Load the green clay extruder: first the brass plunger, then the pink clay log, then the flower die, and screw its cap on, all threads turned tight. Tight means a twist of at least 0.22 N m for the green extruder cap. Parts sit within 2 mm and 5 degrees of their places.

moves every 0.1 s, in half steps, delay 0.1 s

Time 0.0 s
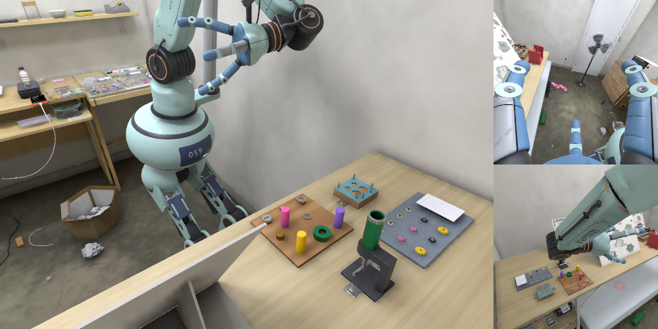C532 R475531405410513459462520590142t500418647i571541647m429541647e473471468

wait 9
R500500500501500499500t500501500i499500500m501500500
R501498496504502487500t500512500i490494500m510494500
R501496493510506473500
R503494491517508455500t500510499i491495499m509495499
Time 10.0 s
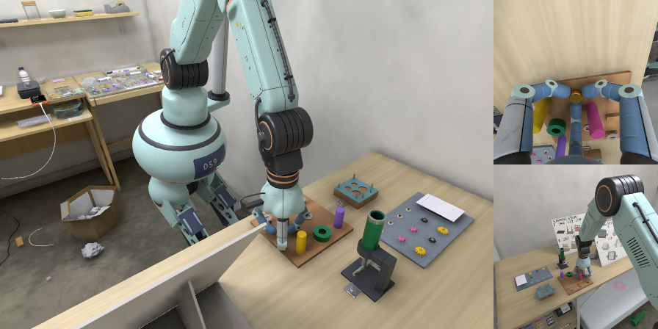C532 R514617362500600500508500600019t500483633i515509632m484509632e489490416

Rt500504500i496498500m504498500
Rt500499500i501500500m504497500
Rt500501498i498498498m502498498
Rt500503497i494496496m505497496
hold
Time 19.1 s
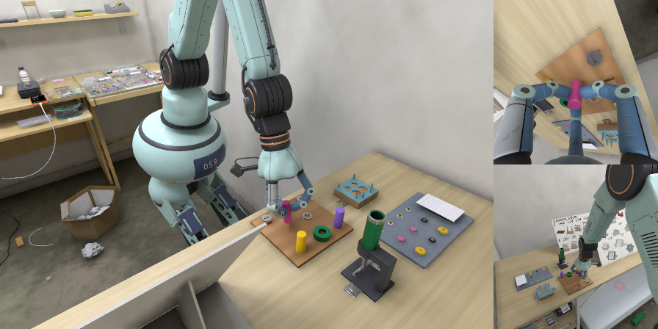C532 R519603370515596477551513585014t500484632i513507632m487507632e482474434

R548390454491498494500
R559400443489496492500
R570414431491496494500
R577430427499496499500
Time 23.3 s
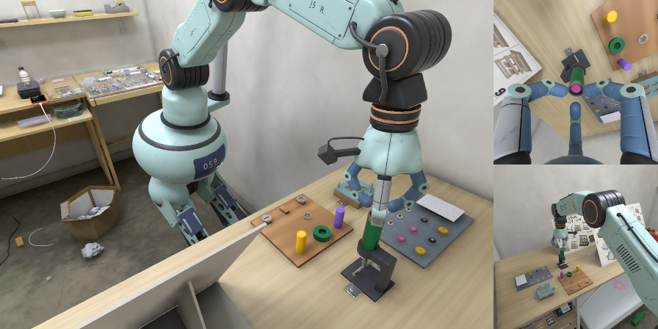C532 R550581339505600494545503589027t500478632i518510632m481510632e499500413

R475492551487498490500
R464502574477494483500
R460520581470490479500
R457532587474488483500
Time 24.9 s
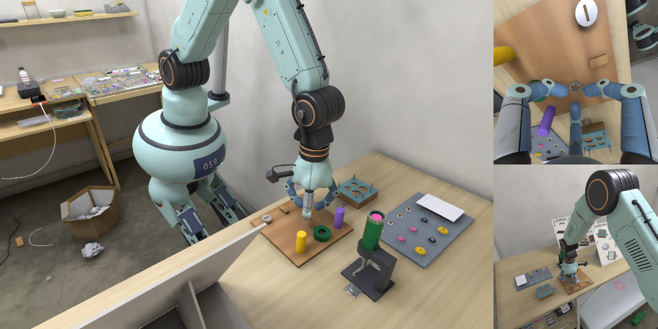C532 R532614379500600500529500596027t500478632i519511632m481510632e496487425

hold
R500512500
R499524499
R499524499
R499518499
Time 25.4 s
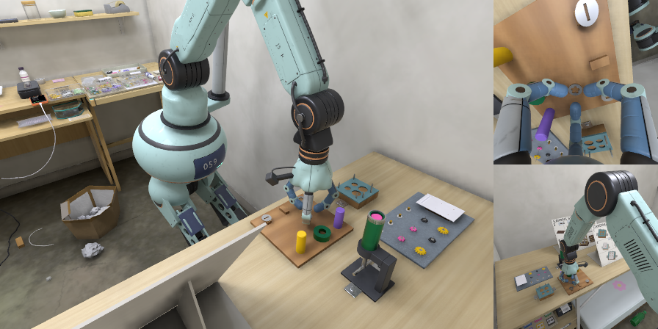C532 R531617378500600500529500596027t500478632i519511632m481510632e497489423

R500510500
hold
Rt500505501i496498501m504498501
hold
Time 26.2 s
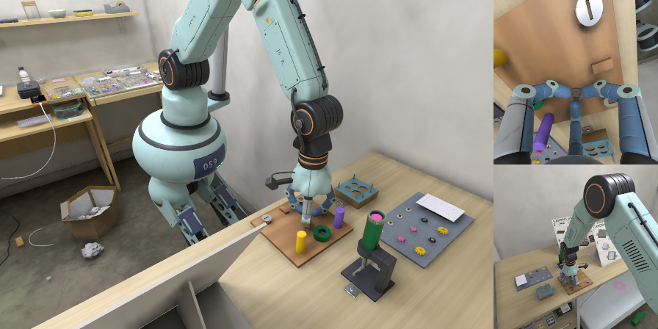C532 R531618378500600500529500596017t500484633i515509633m486508633e497489423

Rt500500499i498499499m502499499
Rt500502497i495497496m505497496
hold
hold
hold
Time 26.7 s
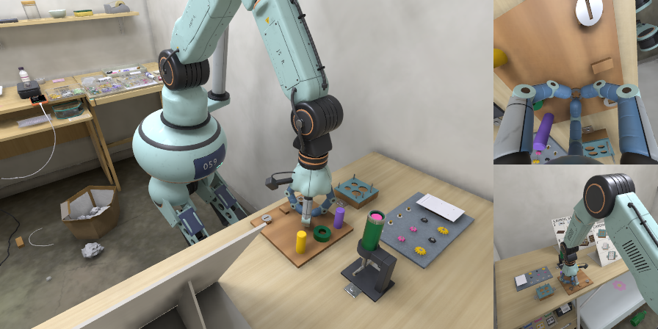C532 R531618378500600500529500596016t500484632i515508632m486508632e497489423

R500474497
R503442491497500500500
R510408479490500493500
R517390466480498483500t500504498i494497497m506497497
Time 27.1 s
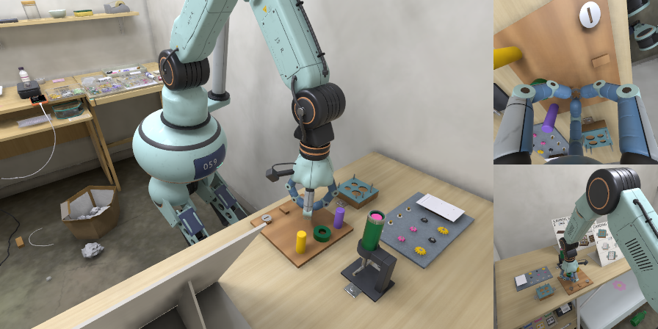C532 R532610377501600498529501596016t500484632i515508632m487508632e495486425

R525390449466496475500i493497496m506496496
R533398432460494472500t500505497m507496495
R540414416474492483500t500506497i491496495m508495495
R546428405491492497500
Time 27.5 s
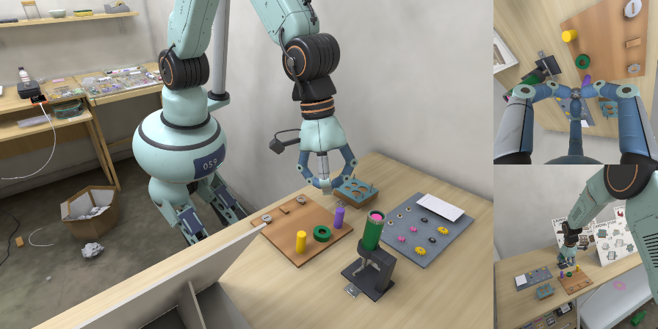C532 R540584361519595474527520594016t500484632i515508632m487508632e486475435

R543456413510492513500
R535478430526494522500
R530486437533496527500
R525500446526498522500
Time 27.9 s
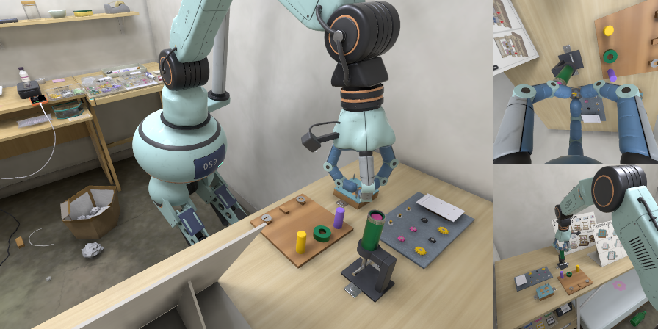C532 R547577345507599490520508598016t500484633i514508633m487508633e495491419

R519516457519498515500
R512516476510498507500
R506508491503500503500
hold
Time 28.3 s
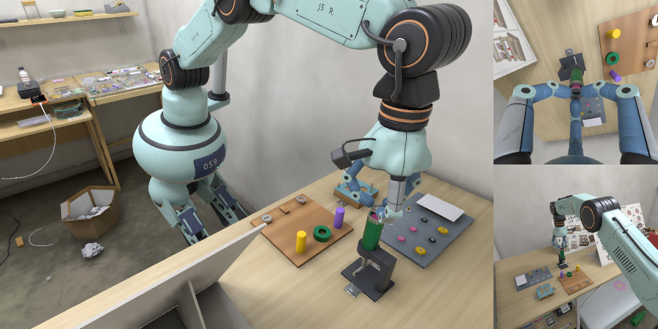C532 R550579339500600500519500598016t500484633i514508633m487508633e500506410

hold
R500500500
hold
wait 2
R501504501
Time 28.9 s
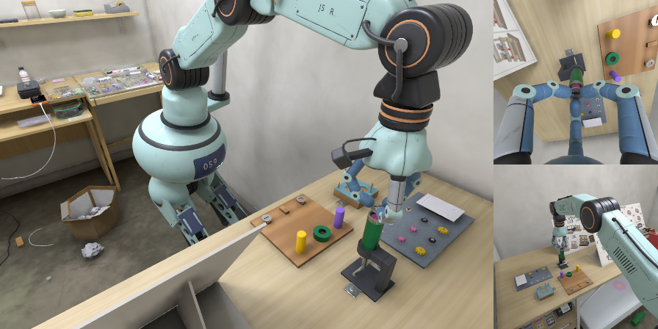C532 R550579339500600499519501598016t500484633i514508633m487508633e500505410

R501506501
R501508501
R501510501
R501510501
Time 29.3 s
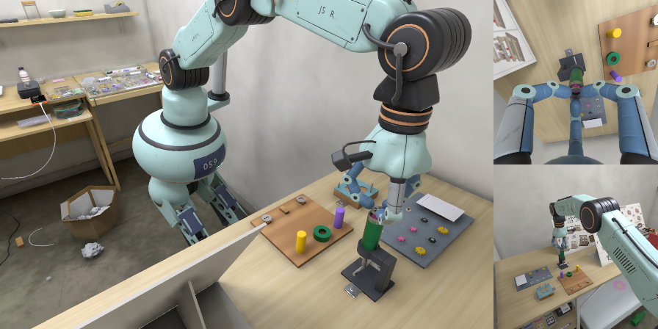C532 R550581339500600499519501598016t500484633i514508633m487508633e501506410

R500508500
R500506500
R500506500
R500506500
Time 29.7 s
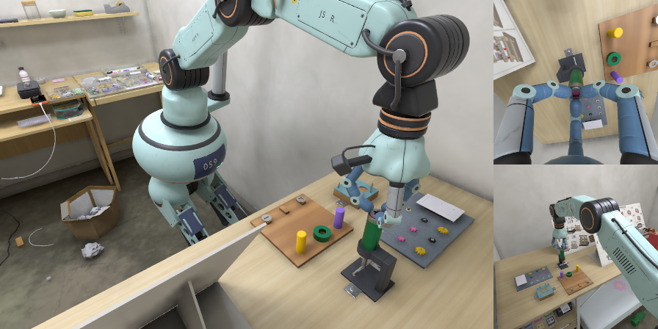C532 R550582340500600499519501598016t500484633i514508633m487508633e501506410

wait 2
Rt500503498i495497497m505497497
Rt500501500i499499500m501499500
Rt500498500i502501500m498501500
Rt500496500i504502500m496502500
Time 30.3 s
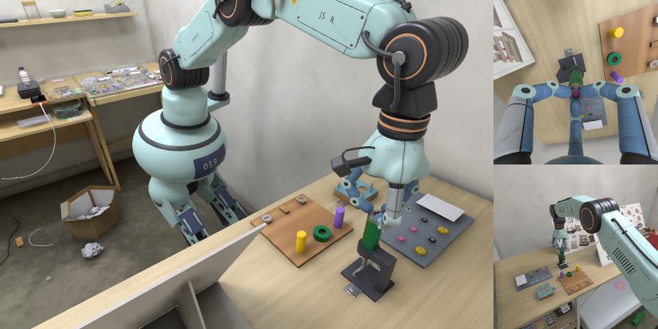C532 R550582340500600499519501598016t500484633i515508633m487508633e501506410

Rt500495500
hold
Ri502501500m498502500
Ri500501500m499501500
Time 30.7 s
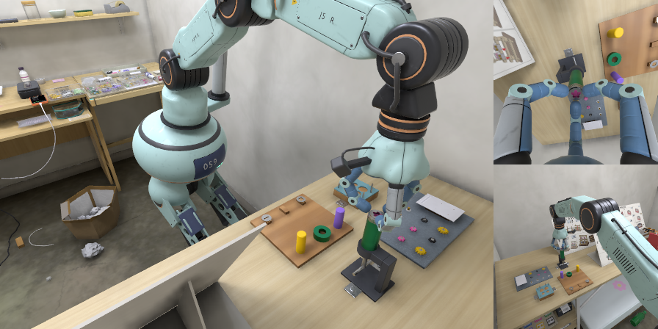C532 R550583340500600499519501598025t500479633i518510633m483510633e501506410

hold
Rt500501500
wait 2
R486488523494504494500t500490500i508504500m492505500
R471484550487512487500i508505500m491505500
R454506578487528485500t500492500i507504500
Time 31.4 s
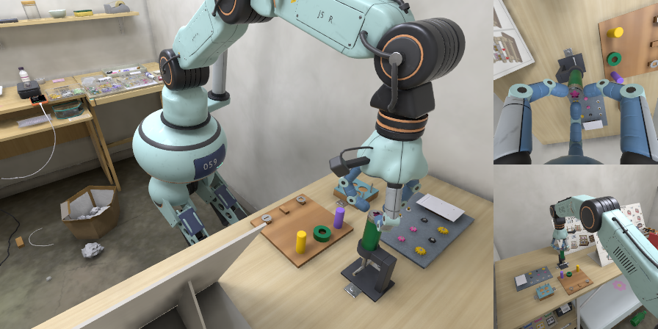C532 R549581342502600496521503598033t500474633i521512633m479512633e497495416

R444542591493542487500t500497499
R451578581507540501500
R464600560520530514500
R479600533519518513500
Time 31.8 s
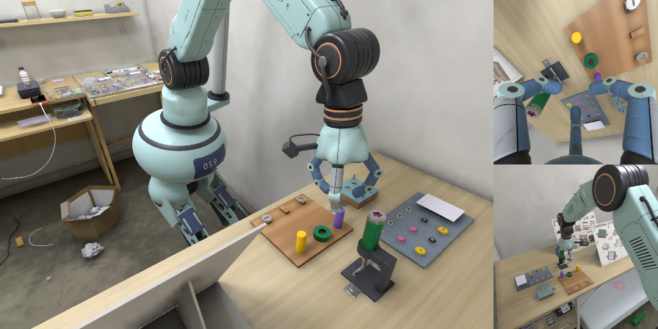C532 R539590358506599492544504589045t500469632i526515633m474515633e492485425

R492586514
R497566506
R499550501
R500528500
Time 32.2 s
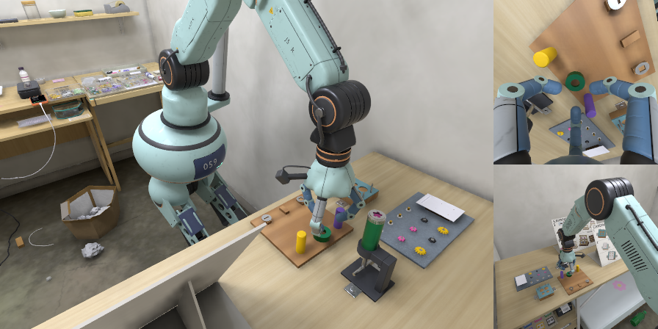C532 R536610363500600500551500586045t500469632i526515633m474515633e497493418

R500510500
R500500500500500500500
R500500500
hold
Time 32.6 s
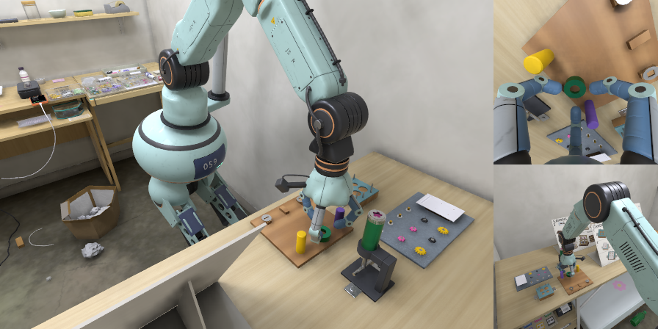C532 R536612363500600500551500586045t500469632i526515633m474515633e498494418

hold
hold
R500514500
R499526499
R500526497
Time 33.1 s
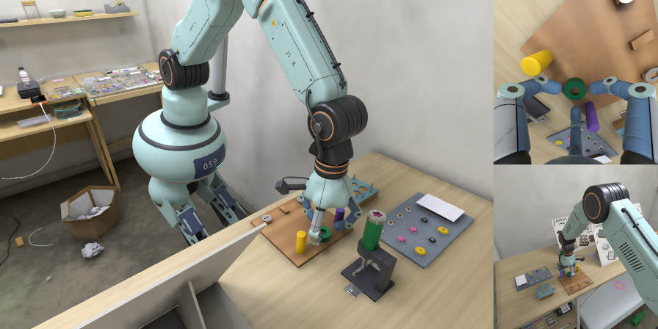C532 R536615363500600500551500586045t500469632i526515633m474515633e498496417

R501520499
R500512500
hold
hold
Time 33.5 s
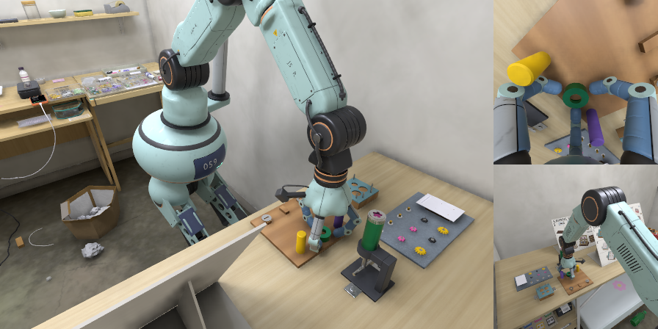C532 R536618363500600500551500586045t500469632i526515633m474515633e499497416

Rt500503500i496497500m504497500
hold
Ri496497500m504498500
Rt500505501i496498500m505498500
Ri496498500m505498500
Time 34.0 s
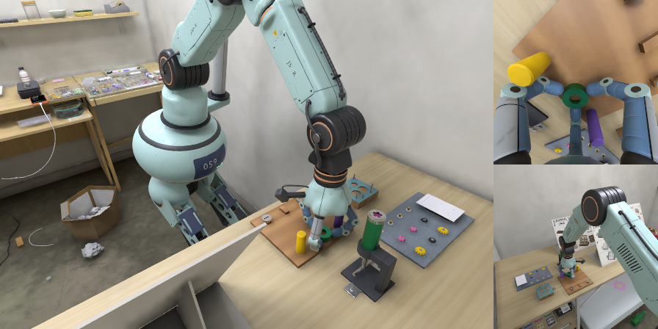C532 R536618363500600500551500586036t500473632i522512633m478513633e499497416

Rt500504500i498499500m502499500
Rt500501498i496498497m504498497
Rt500504497i492495495m508495495
Rt500507495i488493492m511493492
Rt500507496i489494494m510494494
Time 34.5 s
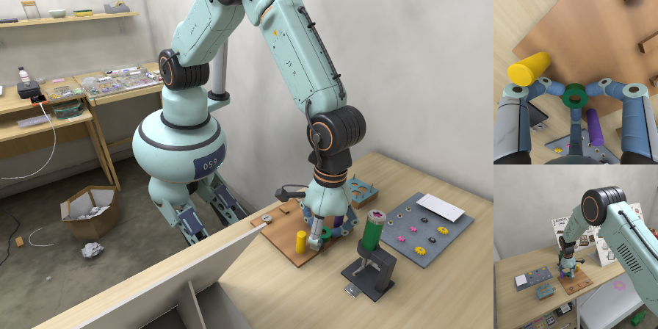C532 R536618363500600500551500586032t500474632i520511632m480511632e499497416

hold
hold
R500476500
R503448497499500499500
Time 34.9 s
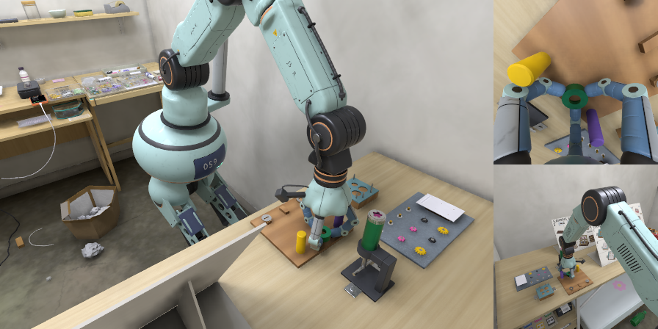C532 R536617363500600500551500586031t500475631i520511632m480511632e498496416

R506420491493494496500
R510402484484486490500
R514396477472474483500
R518402470463460481500
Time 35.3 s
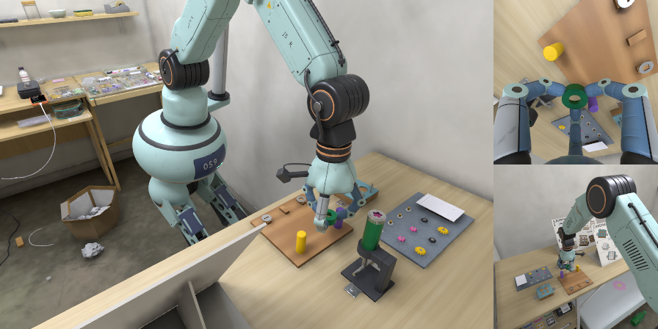C532 R538599360507599491545505589031t500475631i520511632m480511632e492484425

R521414462463450486500
R525426454469444497500
R529440450487442513500
R531458452509446528500
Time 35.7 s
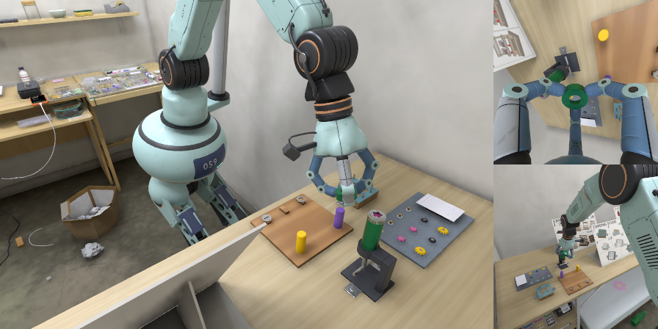C532 R543582352520594473514524596031t500475631i520511632m480511631e488479430

R529476453524452532500i490494494m510496495
R525490460530462529500
R518504470524474521500
R513516479514488511500
